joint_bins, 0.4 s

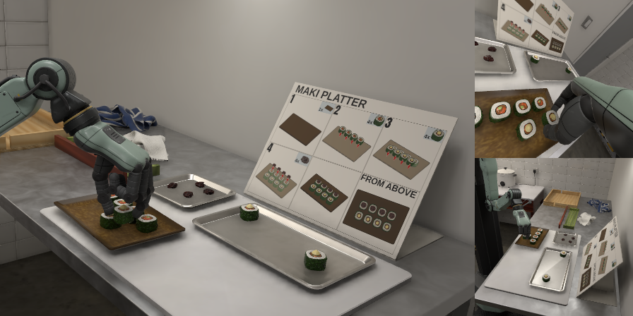R joints 9 -11 135 -10 -90 13, 427 -75 76, 0 0 -100, 90 -43 0, 18, tips 19 30 149, 20 81 150, 8 53 83, -13 50 73. Torso joints 683. Base. Camera 302 -1022 473, 32 90 -29, 95 -32 7

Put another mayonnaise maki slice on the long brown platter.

128 119 117 128 147 132 44 128 125 128 128 132 129 128 128 128 128 128 128 128 128 128 128
